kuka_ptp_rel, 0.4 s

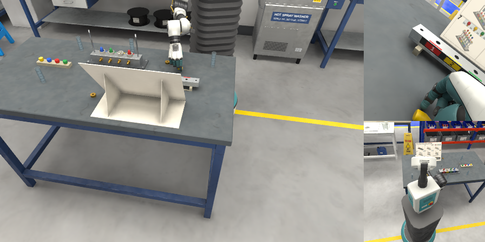R joints 14 18 84 19 -61 10, 529 -344 866, 2 14 -99, 99 -17 0, 16, tips 15 26 124, 15 69 125, 7 44 74, -10 40 66, -22 39 60. Torso joints 448. Base. Camera 1728 -549 1663, -69 12 -71, 17 99 1

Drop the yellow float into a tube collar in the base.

PTP_REL {A1 -0.52, A2 7.39, A3 -4.15, A4 24.82, A5 5.65, A6 -2.52}
GRIP(15.2)
